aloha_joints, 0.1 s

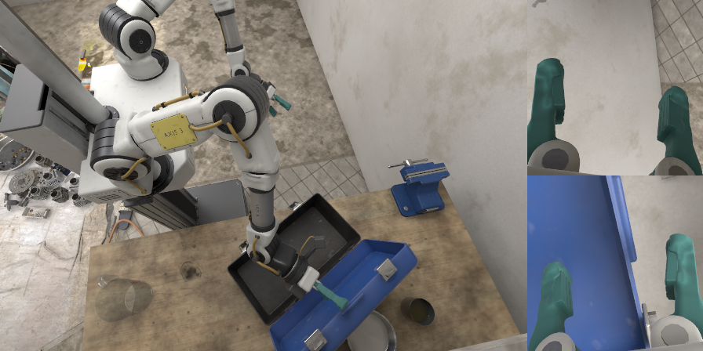R joints 3 60 -40 119 11 -60 -55, 437 -535 325, 68 -70 -24, 13 -20 97, 72. L joints 37 66 31 124 -30 -34 53, 455 91 198, 61 -46 -64, -51 38 -77, 72. Torso joints 926. Camera 315 -476 949, 4 39 -92, 98 -19 -4
[0.644, 1.148, 0.546, 2.170, -0.525, -0.596, 0.929, 1.00, 0.053, 1.054, -0.690, 2.070, 0.184, -1.042, -0.958, 1.00, 0.926]

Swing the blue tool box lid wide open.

[0.644, 1.148, 0.546, 2.171, -0.525, -0.596, 0.929, 1.00, -0.043, 0.855, -0.747, 2.310, 0.038, -0.947, -0.963, 1.00, 0.926]
